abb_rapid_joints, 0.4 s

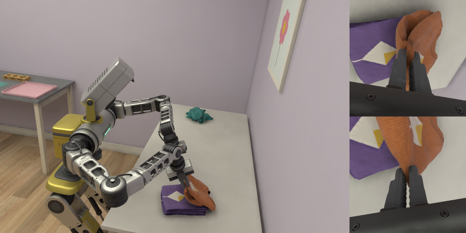R joints 90 43 -81 102 -98 76 -47, 516 -132 944, 34 23 -91, 89 23 39, 6. L joints 101 18 -94 100 -103 82 172, 480 6 944, 40 -4 -91, 91 -1 40, 6. Torso joints 334. Base. Camera 516 -1152 1735, -7 91 -41, 99 11 8
T_ROB_R: MoveAbsJ [90.2,43.5,-81.5,101.8,-97.9,76.3,-47.1], vmax, fine, tool0;
T_ROB_R: g_MoveTo 6.3;
T_ROB_L: MoveAbsJ [101.4,18.4,-94.1,100.3,-102.8,81.8,172.2], vmax, fine, tool0;
T_ROB_L: g_MoveTo 6.2;
Set_torso [334.5];
Set_base [0.0,0.0,0.0];

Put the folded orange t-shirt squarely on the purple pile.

T_ROB_R: MoveAbsJ [88.8,47.3,-83.4,108.7,-101.2,73.4,-43.5], vmax, fine, tool0;
T_ROB_R: g_MoveTo 0.0;
T_ROB_L: MoveAbsJ [84.4,17.3,-78.9,105.7,-118.3,96.4,172.6], vmax, fine, tool0;
T_ROB_L: g_MoveTo 0.0;
